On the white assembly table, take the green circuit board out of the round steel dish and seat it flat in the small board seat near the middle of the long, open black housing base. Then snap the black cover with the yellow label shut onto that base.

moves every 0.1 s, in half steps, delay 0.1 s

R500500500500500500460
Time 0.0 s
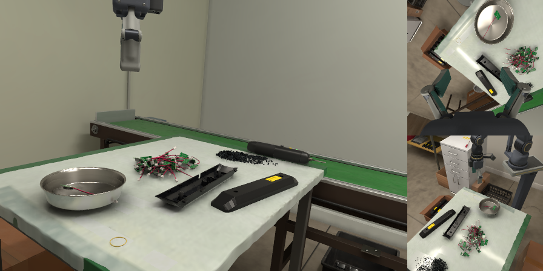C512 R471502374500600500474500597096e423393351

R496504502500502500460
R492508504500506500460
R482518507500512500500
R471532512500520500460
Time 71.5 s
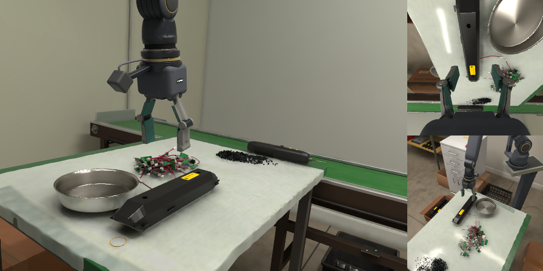C512 R484529384509599513414501551066e452409344

R479472489
R488484495
R494494498
hold
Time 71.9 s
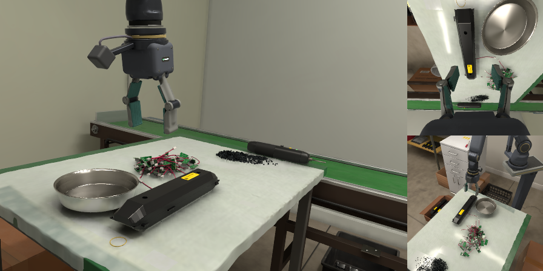C512 R480523382509599513414501551066e448405342

hold
hold
hold
hold
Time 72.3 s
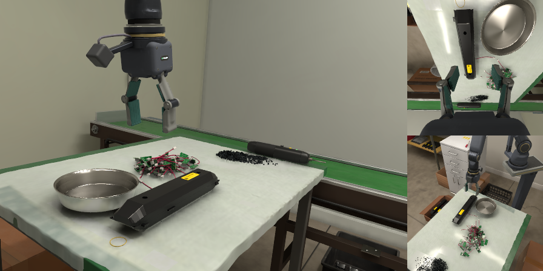C512 R480523382509599513414501551066e448405341

hold
hold
hold
hold
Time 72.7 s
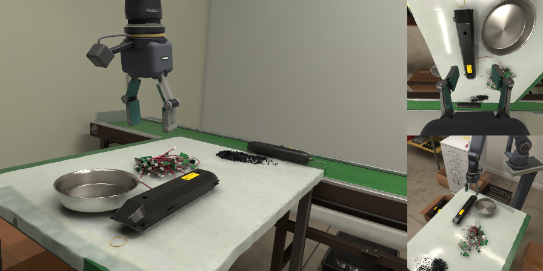C512 R480523382509599513414501551066e448405341

done
